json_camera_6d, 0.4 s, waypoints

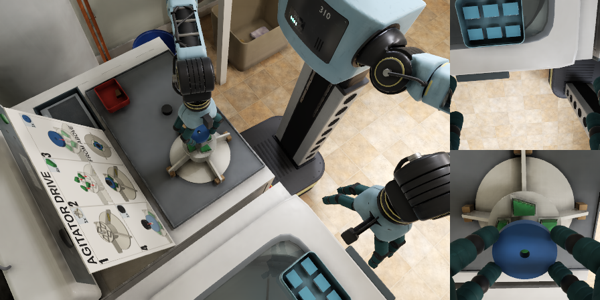R -67 -49 820, -4 43 90, 82 -51 28, 42, tips 19 -29 131, 19 29 131, -19 29 131, -19 -30 131. L 246 139 592, -4 42 90, -51 -79 35, 112, tips 19 66 131, 19 -66 131, -19 -66 131, -19 66 131. Base. Camera 882, 4 -43 -90
{"right": {"position": [-0.067, -0.049, 0.820], "rotation": [-0.577, -0.748, 0.327, 0.815, -0.506, 0.281], "gripper": 0.042, "thumb": [0.019, -0.029, 0.131], "index": [0.019, 0.029, 0.131], "middle": [-0.019, 0.029, 0.131], "ring": [-0.019, -0.030, 0.131]}, "left": {"position": [0.246, 0.139, 0.592], "rotation": [-0.859, 0.447, -0.251, -0.511, -0.787, 0.345], "gripper": 0.112, "thumb": [0.019, 0.066, 0.131], "index": [0.019, -0.066, 0.131], "middle": [-0.019, -0.066, 0.131], "ring": [-0.019, 0.066, 0.131]}, "base": [0.000, 0.000, 0.000]}

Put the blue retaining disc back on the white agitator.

{"right": {"position": [-0.068, -0.037, 0.844], "rotation": [-0.577, -0.748, 0.327, 0.815, -0.506, 0.280], "gripper": 0.028, "thumb": [0.019, -0.025, 0.130], "index": [0.019, 0.021, 0.129], "middle": [-0.019, 0.021, 0.129], "ring": [-0.019, -0.022, 0.130]}, "left": {"position": [0.245, 0.139, 0.592], "rotation": [-0.859, 0.446, -0.252, -0.511, -0.787, 0.346], "gripper": 0.112, "thumb": [0.019, 0.066, 0.131], "index": [0.019, -0.066, 0.131], "middle": [-0.019, -0.066, 0.131], "ring": [-0.019, 0.066, 0.131]}, "base": [0.000, 0.000, 0.000]}
